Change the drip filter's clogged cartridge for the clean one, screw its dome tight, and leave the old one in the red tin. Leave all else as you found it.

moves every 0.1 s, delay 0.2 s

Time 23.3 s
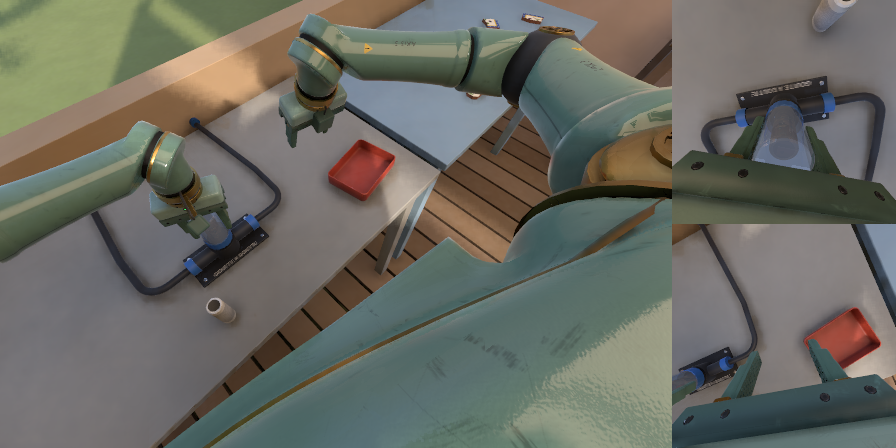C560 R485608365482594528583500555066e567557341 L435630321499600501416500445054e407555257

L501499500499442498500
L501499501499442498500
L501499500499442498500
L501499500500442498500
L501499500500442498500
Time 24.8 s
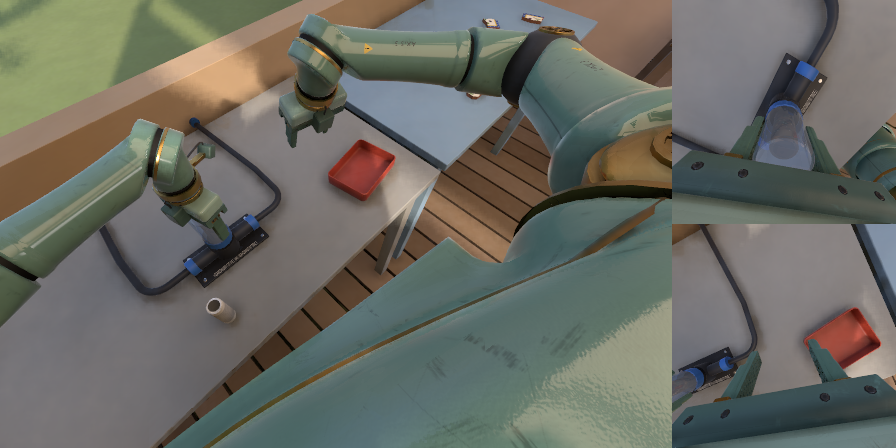C560 R485608365482594528583500555066e567557341 L435630321499600500577501436072e408563255

L500500500501557500500
L500500500500557500500
L500499500500557500500
L500499500501557500500
L500499499501557499500
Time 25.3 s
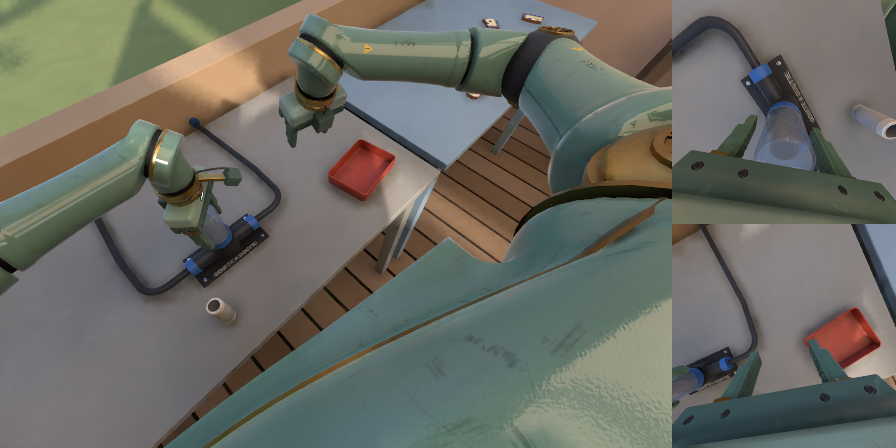C560 R485608365482594528583500555066e567557341 L435630321500600500483500401072e407558257

L500499499500557500500
L500500499500557500500e500494502
L501499500501557500500
L500499500501557500500
L500499500500557500500
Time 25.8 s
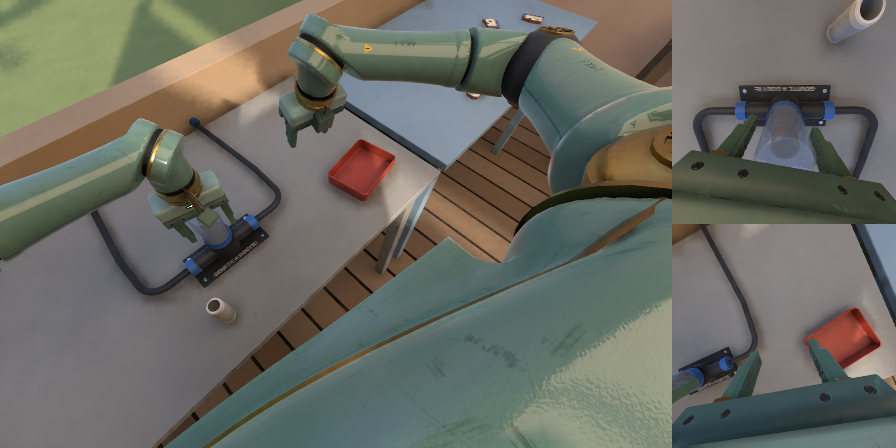C560 R485608365482594528584500555066e567557341 L435630321500600500406500465072e407553258

L500500499500556500500
L500500499500556499500
L500499500500557499500
L500499500501557500500
L500499500501557500500
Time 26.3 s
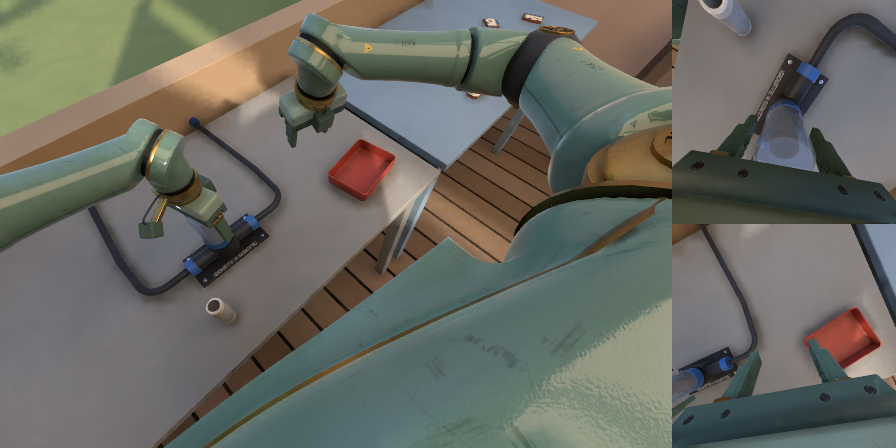C560 R485608365482594528583500555066e567557341 L435630321500600500423501563072e408549260

L500499499500557500500
L500499499500557500500
L500499499500555500500
L500500500500545499500
L500500500500531499460
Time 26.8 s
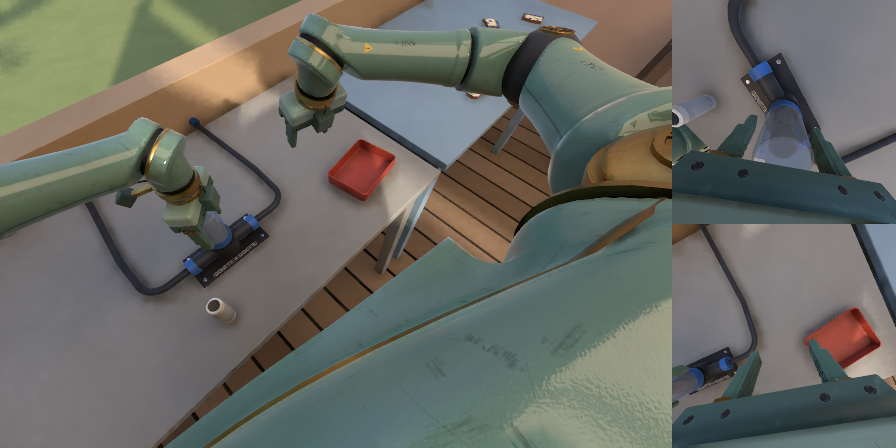C560 R485608365482594528583500555066e567557341 L435629321500600500516500599072e408545261

L500499500500506500460
L501499499500482500460
L501499499500462500500
L500499499500450500460e497507497
L500498501500444501490
